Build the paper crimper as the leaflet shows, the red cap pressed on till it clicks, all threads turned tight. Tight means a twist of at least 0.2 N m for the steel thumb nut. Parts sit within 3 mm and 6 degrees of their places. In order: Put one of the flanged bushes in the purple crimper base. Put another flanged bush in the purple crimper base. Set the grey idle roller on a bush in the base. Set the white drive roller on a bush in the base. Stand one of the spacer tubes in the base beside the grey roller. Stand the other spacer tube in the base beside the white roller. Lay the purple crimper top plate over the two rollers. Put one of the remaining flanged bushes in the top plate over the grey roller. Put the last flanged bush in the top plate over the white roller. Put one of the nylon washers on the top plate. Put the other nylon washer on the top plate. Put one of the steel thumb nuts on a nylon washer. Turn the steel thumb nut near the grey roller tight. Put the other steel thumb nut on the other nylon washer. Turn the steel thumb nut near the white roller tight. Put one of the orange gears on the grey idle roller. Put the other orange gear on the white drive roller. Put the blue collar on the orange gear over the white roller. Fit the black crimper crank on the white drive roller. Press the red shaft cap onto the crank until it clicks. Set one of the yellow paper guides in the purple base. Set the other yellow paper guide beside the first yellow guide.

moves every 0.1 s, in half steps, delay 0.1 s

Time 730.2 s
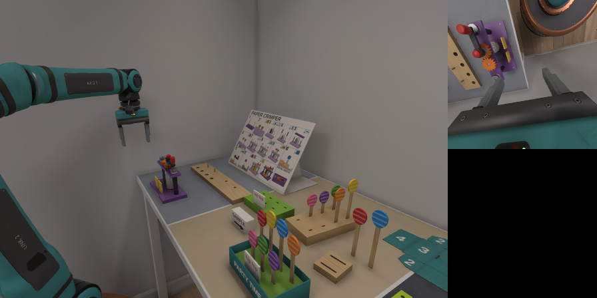C518 R414569486500600500413500452080

done
